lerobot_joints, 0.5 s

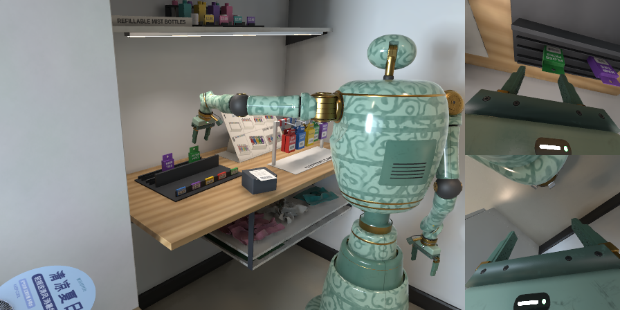R joints -18 -1 17 60 22 -42 65, 87 -311 468, 0 0 -100, 98 18 0, 110. L joints 91 76 -91 57 109 -80 45, 473 700 980, 22 19 -96, -65 76 0, 66. Torso joints 340. Base. Camera -1255 707 1500, 94 -9 -33, -9 -100 1
{"right_j1.pos": -18.1, "right_j2.pos": -1.0, "right_j3.pos": 17.3, "right_j4.pos": 59.9, "right_j5.pos": 21.9, "right_j6.pos": -42.2, "right_j7.pos": 65.5, "right_grip.pos": 100, "left_j1.pos": 91.4, "left_j2.pos": 75.9, "left_j3.pos": -91.5, "left_j4.pos": 56.6, "left_j5.pos": 108.9, "left_j6.pos": -80.4, "left_j7.pos": 45.3, "left_grip.pos": 60, "t1.pos": 340.3, "forward.pos": 0.0, "left.pos": 0.0, "turn_left.pos": 0.0}

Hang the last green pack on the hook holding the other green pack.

{"right_j1.pos": -18.2, "right_j2.pos": -1.0, "right_j3.pos": 17.3, "right_j4.pos": 60.1, "right_j5.pos": 21.8, "right_j6.pos": -42.3, "right_j7.pos": 65.5, "right_grip.pos": 100, "left_j1.pos": 92.8, "left_j2.pos": 72.8, "left_j3.pos": -96.5, "left_j4.pos": 45.7, "left_j5.pos": 113.1, "left_j6.pos": -76.5, "left_j7.pos": 36.1, "left_grip.pos": 60, "t1.pos": 339.9, "forward.pos": 0.0, "left.pos": -0.2, "turn_left.pos": 0.0}
